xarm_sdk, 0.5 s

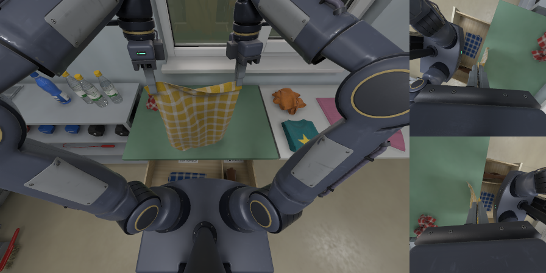R 418 -111 1183, -16 -5 -99, -95 -25 17, 2. L 350 147 1214, -19 6 -98, 95 25 -17, 2. Base. Head 0 60. Camera 39 0 1482, 50 0 -87, 0 -100 0
right.set_servo_cartesian([418.2, -110.5, 1183.3, 170.2, -0.2, -75.1])
right.set_gripper_position(19)
left.set_servo_cartesian([349.8, 146.9, 1213.7, -170.0, -6.1, 103.8])
left.set_gripper_position(15)
base.move(0.0, 0.0, 0.0)
head.move(0.0, 60.2)

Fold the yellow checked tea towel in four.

right.set_servo_cartesian([418.1, -110.5, 1183.4, 170.2, -0.2, -75.1])
right.set_gripper_position(0)
left.set_servo_cartesian([349.8, 147.2, 1213.7, -169.9, -6.1, 103.9])
left.set_gripper_position(4)
base.move(-0.2, 0.0, 0.0)
